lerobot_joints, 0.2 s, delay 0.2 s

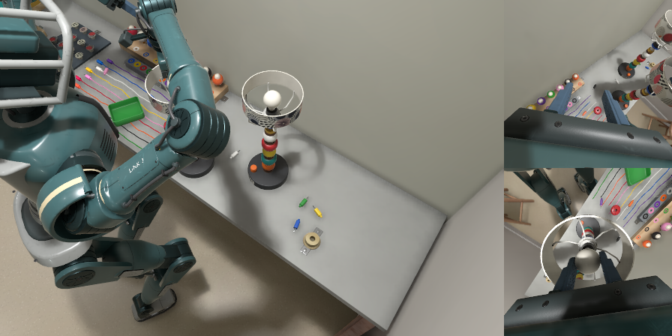R joints 131 18 -94 99 -50 93 -82, 341 -15 352, 0 0 -100, 30 95 0, 41. L joints 136 83 -93 130 -74 76 24, 381 253 378, 61 -35 -71, -50 -87 0, 55. Torso joints 321. Base. Camera 159 -678 1026, 27 45 -85, 85 -52 -1
{"right_j1.pos": 131.1, "right_j2.pos": 18.3, "right_j3.pos": -94.0, "right_j4.pos": 99.5, "right_j5.pos": -50.1, "right_j6.pos": 92.8, "right_j7.pos": -81.8, "right_grip.pos": 38, "left_j1.pos": 136.0, "left_j2.pos": 82.5, "left_j3.pos": -93.2, "left_j4.pos": 130.0, "left_j5.pos": -74.2, "left_j6.pos": 76.0, "left_j7.pos": 23.9, "left_grip.pos": 50, "t1.pos": 321.3, "forward.pos": 0.0, "left.pos": 0.0, "turn_left.pos": 0.0}

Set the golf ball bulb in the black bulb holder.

{"right_j1.pos": 131.1, "right_j2.pos": 18.3, "right_j3.pos": -94.4, "right_j4.pos": 99.9, "right_j5.pos": -50.2, "right_j6.pos": 92.3, "right_j7.pos": -81.8, "right_grip.pos": 34, "left_j1.pos": 136.0, "left_j2.pos": 82.5, "left_j3.pos": -93.2, "left_j4.pos": 130.0, "left_j5.pos": -74.2, "left_j6.pos": 76.0, "left_j7.pos": 23.9, "left_grip.pos": 50, "t1.pos": 321.1, "forward.pos": -0.1, "left.pos": 0.0, "turn_left.pos": 0.0}
